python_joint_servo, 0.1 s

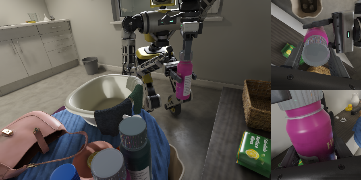R joints 9 10 -36 120 -38 -54 -135, 511 -82 710, 99 4 -11, 4 -100 -1, 58. L joints 119 -14 -121 49 -44 84 119, 493 -83 804, 0 -1 -100, -93 38 0, 49. Torso joints 142. Camera 1009 -389 980, -86 15 -49, 22 97 -8
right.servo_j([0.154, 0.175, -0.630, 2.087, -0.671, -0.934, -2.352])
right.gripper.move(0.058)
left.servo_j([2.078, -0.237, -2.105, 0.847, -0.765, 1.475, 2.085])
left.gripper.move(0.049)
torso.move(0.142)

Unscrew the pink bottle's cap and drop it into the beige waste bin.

right.servo_j([0.152, 0.175, -0.629, 2.086, -0.675, -0.930, -2.349])
right.gripper.move(0.051)
left.servo_j([2.071, -0.236, -2.090, 0.841, -0.783, 1.486, 2.509])
left.gripper.move(0.042)
torso.move(0.144)
